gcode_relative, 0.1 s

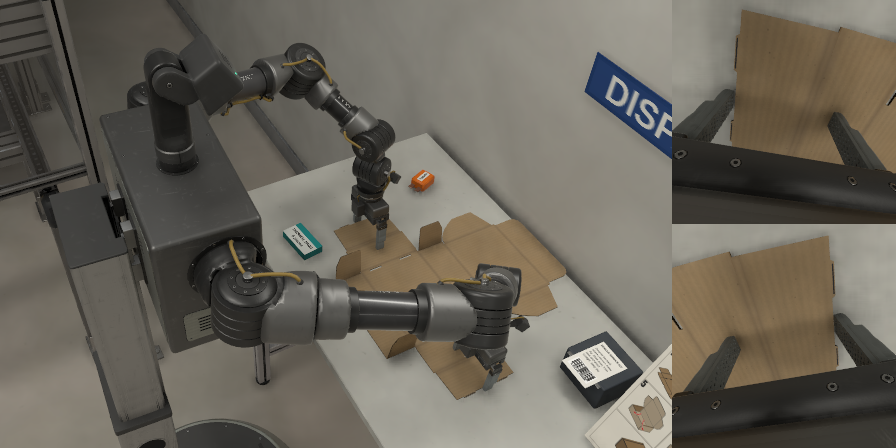R 576 -250 895, 0 5 -100, 6 -100 -5, 104. L 548 209 895, 0 -5 -100, 6 -100 5, 105. Base. Camera -132 -946 2260, 32 63 -71, 91 -42 4

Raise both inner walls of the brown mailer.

T1 G91 G1 X0.0 Y0.0 Z0.0 A0.0 B0.0 C0.0 S103.5
T2 G91 G1 X0.4 Y-0.3 Z0.4 A0.0 B0.0 C0.0 S103.8
